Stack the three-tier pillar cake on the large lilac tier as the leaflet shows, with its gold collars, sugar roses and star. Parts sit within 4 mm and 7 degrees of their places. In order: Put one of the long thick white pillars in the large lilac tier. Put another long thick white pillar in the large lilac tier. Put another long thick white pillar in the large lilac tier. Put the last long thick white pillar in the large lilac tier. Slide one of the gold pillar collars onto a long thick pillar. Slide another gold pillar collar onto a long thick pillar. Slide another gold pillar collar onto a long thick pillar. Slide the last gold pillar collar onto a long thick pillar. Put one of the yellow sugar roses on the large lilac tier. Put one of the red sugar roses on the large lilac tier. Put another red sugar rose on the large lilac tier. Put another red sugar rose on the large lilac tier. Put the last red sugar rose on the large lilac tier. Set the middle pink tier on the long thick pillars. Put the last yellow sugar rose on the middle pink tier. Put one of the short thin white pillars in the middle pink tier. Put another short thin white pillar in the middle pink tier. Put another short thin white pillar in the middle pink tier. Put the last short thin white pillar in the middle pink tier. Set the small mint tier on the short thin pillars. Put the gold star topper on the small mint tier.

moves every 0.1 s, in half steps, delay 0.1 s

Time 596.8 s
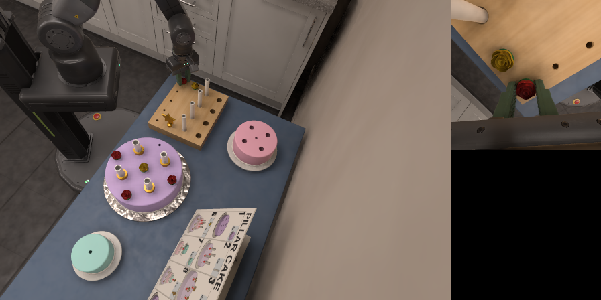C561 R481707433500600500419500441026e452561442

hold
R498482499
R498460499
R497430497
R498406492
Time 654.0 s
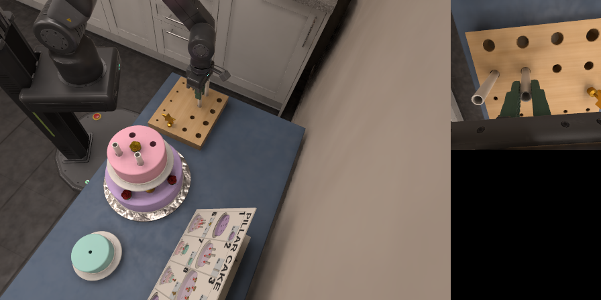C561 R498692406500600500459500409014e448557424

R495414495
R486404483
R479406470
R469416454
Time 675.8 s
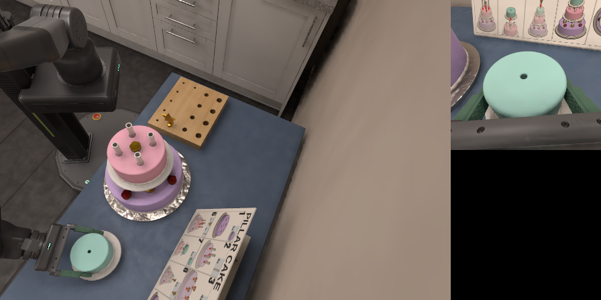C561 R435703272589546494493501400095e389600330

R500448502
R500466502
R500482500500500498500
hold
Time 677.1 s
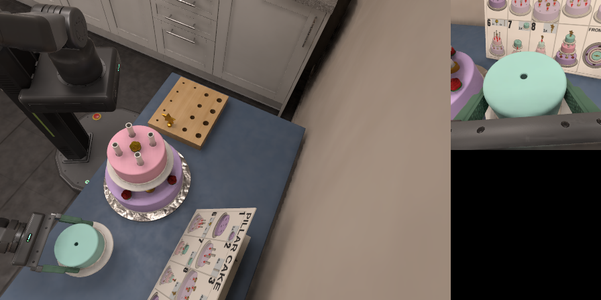C561 R436677274589546495494500400095e390581342

R517402539500492500500
R525406552498492500500
R529412561498490500500
R531422571500488500500
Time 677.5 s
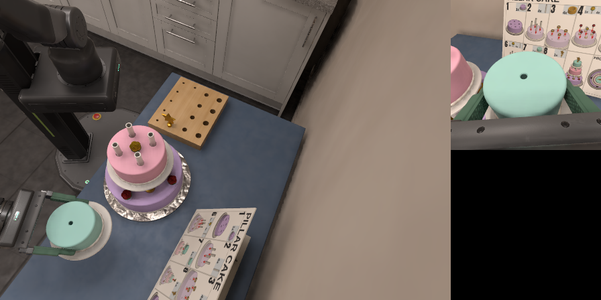C561 R439656282589546499499500400095e392568355

R535434578501486498500
R539444585500486498500
R540450589500486500500
R540456593500484500500
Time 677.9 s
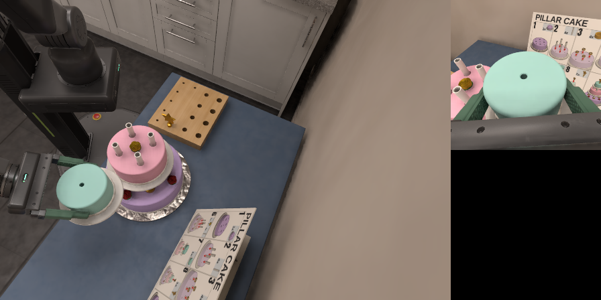C561 R447641299589545507508500400095e395557370

R541460595500484500500
R541462595500484500500
R538466594500484498500
R534490582500486498500
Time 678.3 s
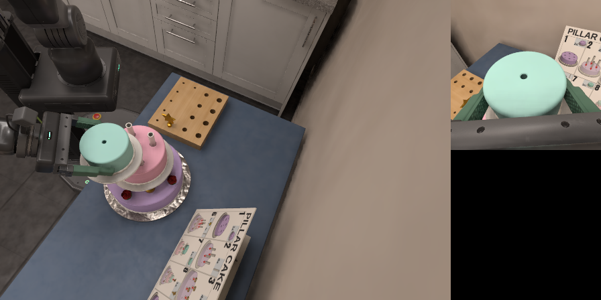C561 R456632319587546517519500402095e398549385

R528518565500488500500
R517530537
R505528513
R499514504
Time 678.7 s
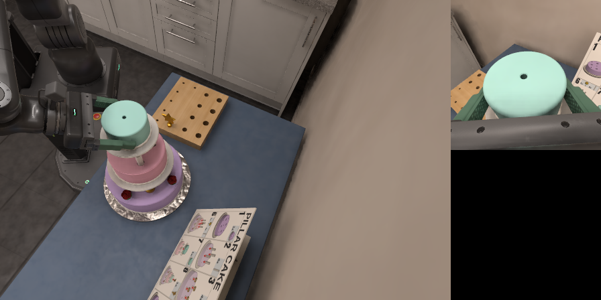C561 R462635333586546524527499404095e400547391

hold
hold
R500498502
hold
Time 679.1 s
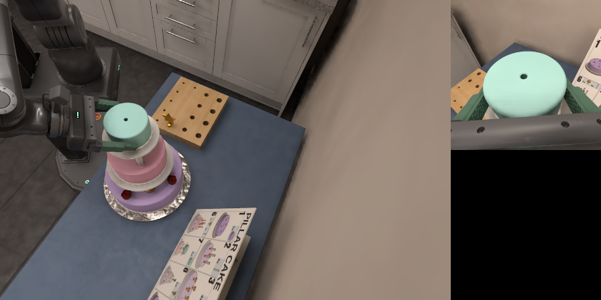C561 R462637333586546524527499404095e400548390

hold
R498500500502496500500
R496502499502492500500
R496506499
R499508502
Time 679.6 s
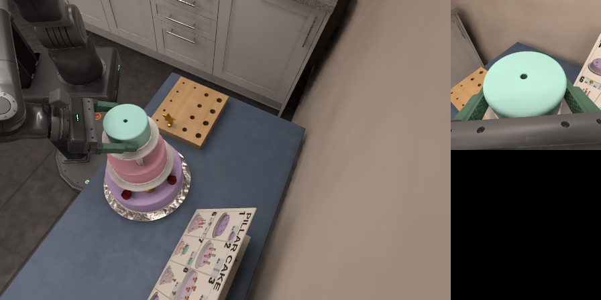C561 R461638333585545528531500405095e401548388

R501510504
R500510502
R498512500
R499510502
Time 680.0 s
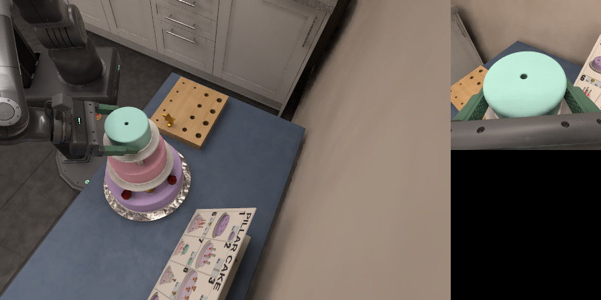C561 R461640333585545527531500405095e401549386

R500506502
hold
hold
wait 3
R497498503
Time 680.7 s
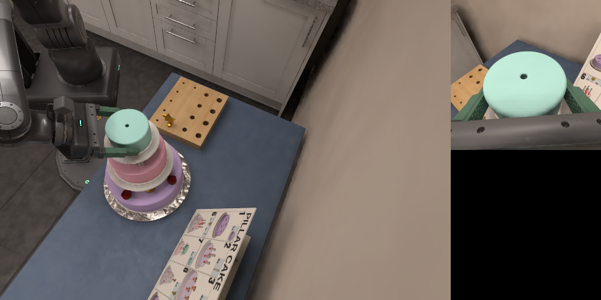C561 R461642333585546527531500405095e402550385

hold
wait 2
R500500502500500500515
hold
hold
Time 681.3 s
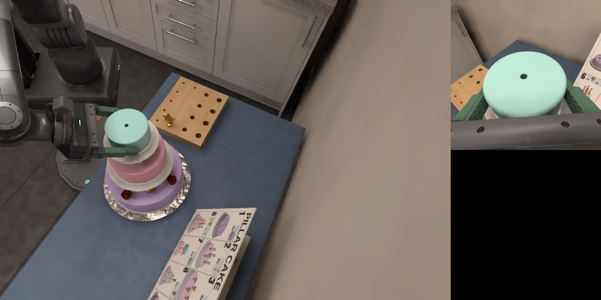C561 R461642333585545527531500405095e401550385

hold
hold
hold
hold
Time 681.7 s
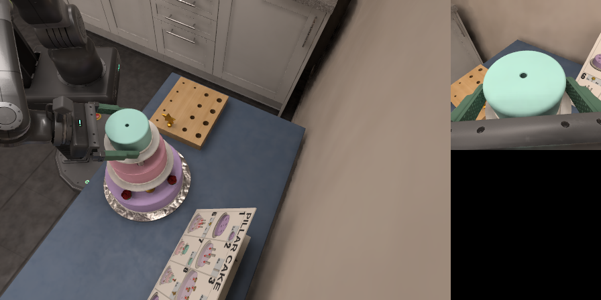C561 R461642333585545527531500405110e401550384

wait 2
R489488498
R476476495
R461460491
R456446488
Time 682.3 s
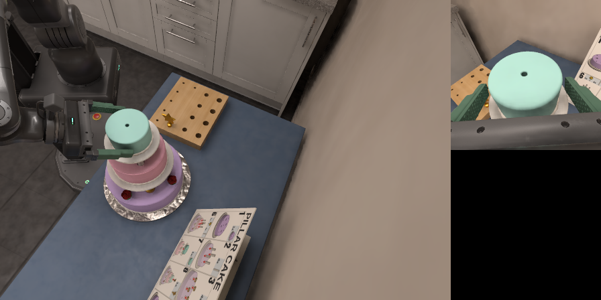C561 R457638332585545528531500405110e400549386

R469426491
R488414503499502504488
R509430529500510518500
R525458556501518533473
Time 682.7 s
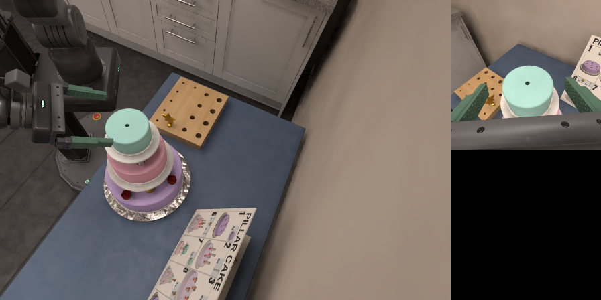C561 R452622331584548526529501404110e396546394

R534494574502524543500
R535520578501528549460
R533528581502528551474
R531530581503528549479
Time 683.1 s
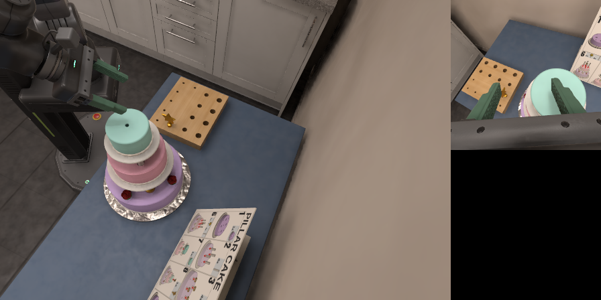C561 R459622347567574512508509401067e394541418

R531534581503530549500
R529540579501530549477
R528552576501526547500
R525566570502524543493
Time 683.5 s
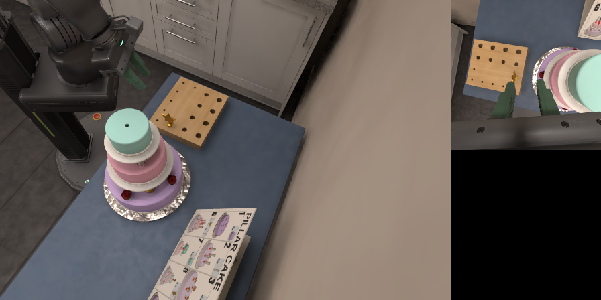C561 R466631364537593502483509402027e388541429

R522582560502522536500
R518590551501520531500
R514596542502516524500
R510600535502510518500
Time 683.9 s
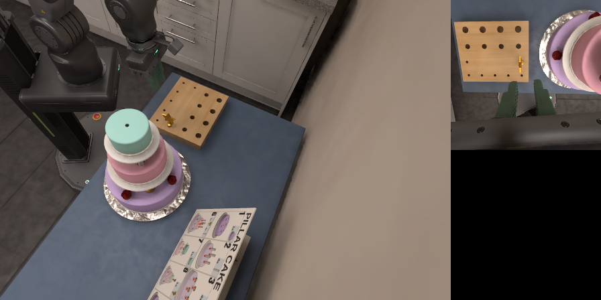C561 R470649377511599499466503406022e398541423

R506604525503508514500
R504604518502506510500
R503602512499504506500
R500594508
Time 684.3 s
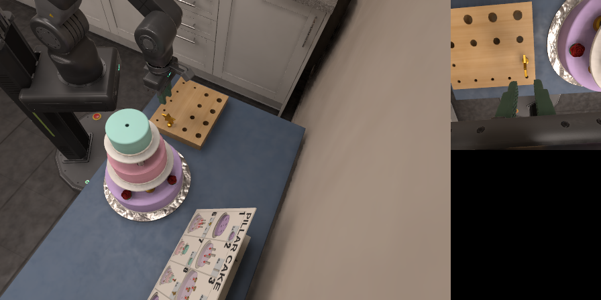C561 R472672381501600500461500408022e418545417

R499570504
R499544502
R498520500
hold
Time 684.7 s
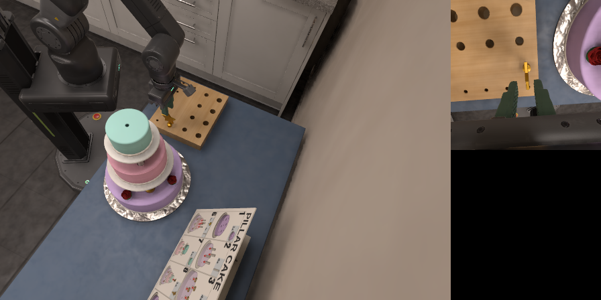C561 R472686382500600500461500408022e431550413

hold
hold
hold
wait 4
R498512499
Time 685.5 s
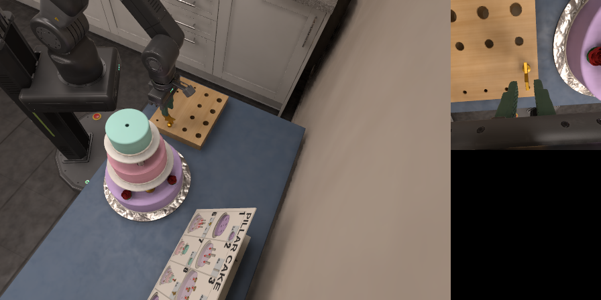C561 R472686382500600500461500408022e432550413

R498526499
R500542500
R500550500
R498542500
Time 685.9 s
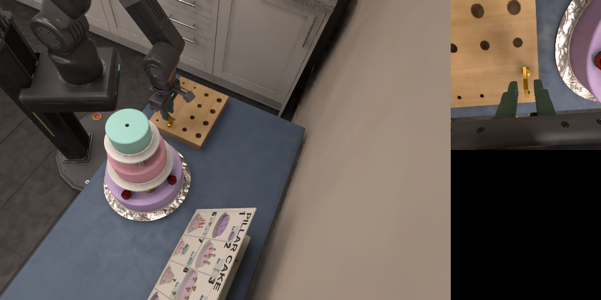C561 R472693382500600500461500408022e437552411

R498528500
R498514500
hold
hold
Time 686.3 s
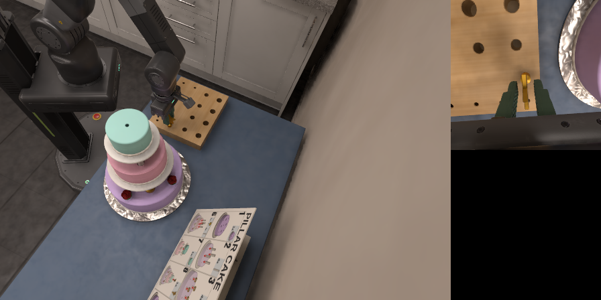C561 R472699381500600500461500408022e444556409

R499498502500500500478
R499498502
hold
hold
hold
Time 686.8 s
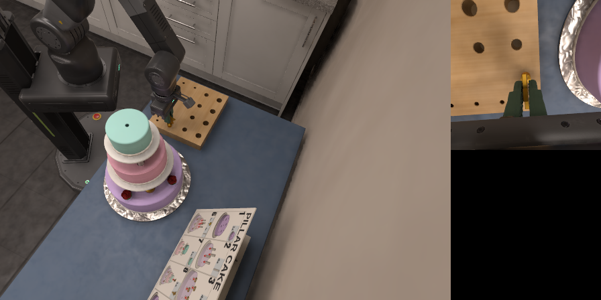C561 R472699382500600500461500408005e444556409

hold
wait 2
R498484500
R498462500
R498434500500502500500
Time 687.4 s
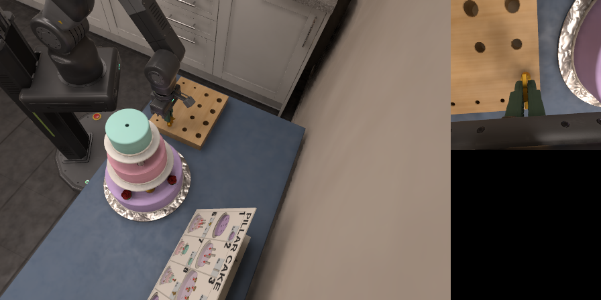C561 R472696382500600500461500408005e442556409

R500410500
R500398498500502500500
R497394495500506500500
R496394491500510502500
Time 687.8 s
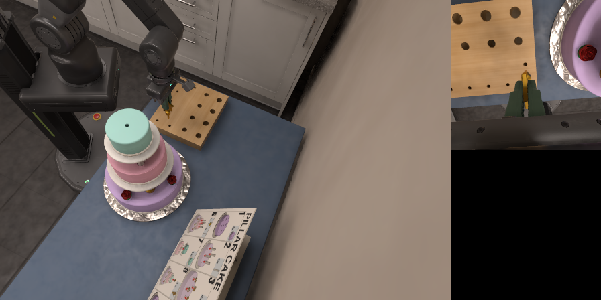C561 R472677381501600500459500409005e426547414

R495394487500512502500
R493396481500518500500
R492396475500522500500
R491400469500528502500
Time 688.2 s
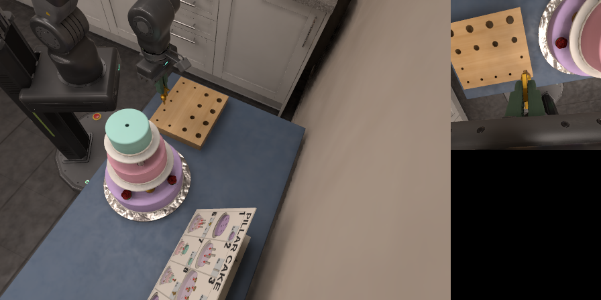C561 R471653377501600500448500414005e409543420

R489404462500536502500
R489410451500544500500
R485418444500550500500
R484430440500556500500
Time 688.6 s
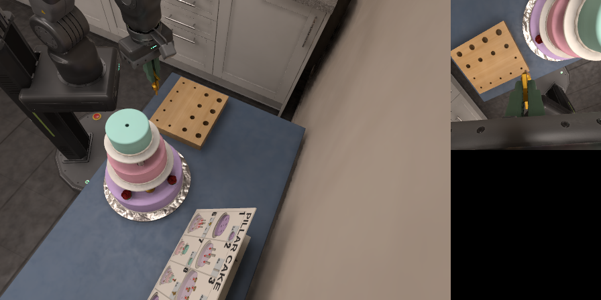C561 R468633368500600500426500433005e401541422

R483442438500558500500
R483450436500556502500
R483452436499556502500
R483454438498556500500
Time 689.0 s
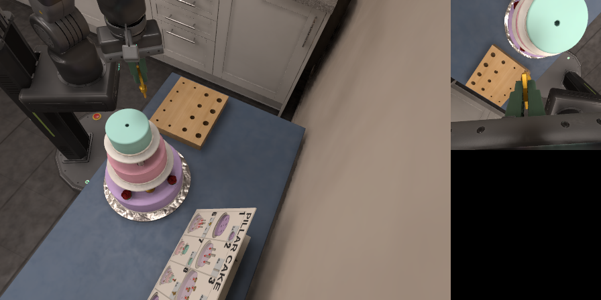C561 R465620354500600501404500470005e401542419

R483454438500556500500
R481454439500556500500
R484458440498556500500
R486480448498550500500
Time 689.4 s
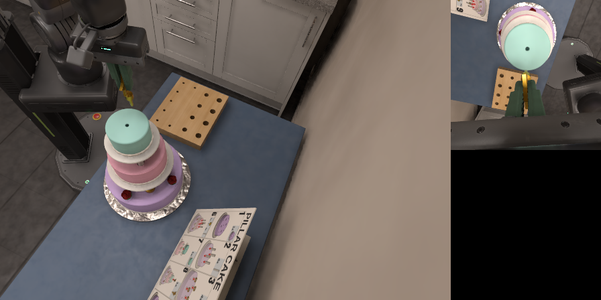C561 R461610340500600500401500514005e405542414

R488506458500540500500
R492522475500522500500
R496528493500508500500
R499520502
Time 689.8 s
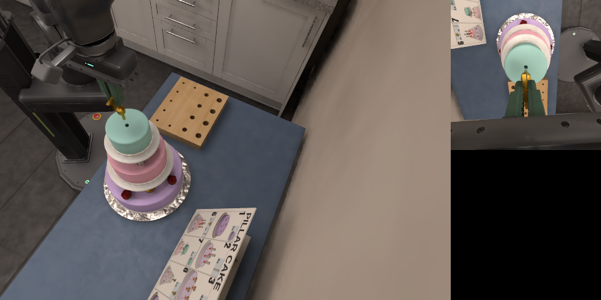C561 R459612332500600501407500537005e408544409

hold
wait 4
R499498504
hold
hold
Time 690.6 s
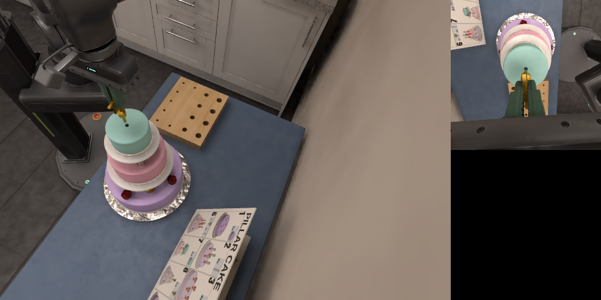C561 R459613332500600500407500538005e408544409

hold
R501508504
R501516504
R500522502
R500526502
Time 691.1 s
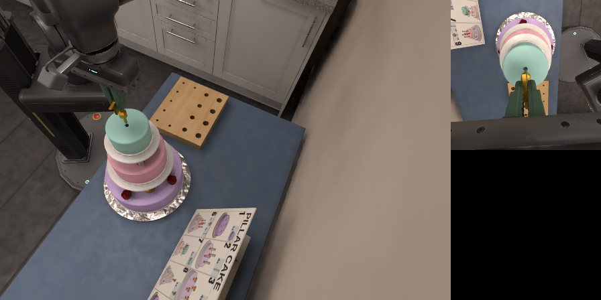C561 R459615332500600500407500538005e408544409

R499528502
R499526502
R499522502
R500518502
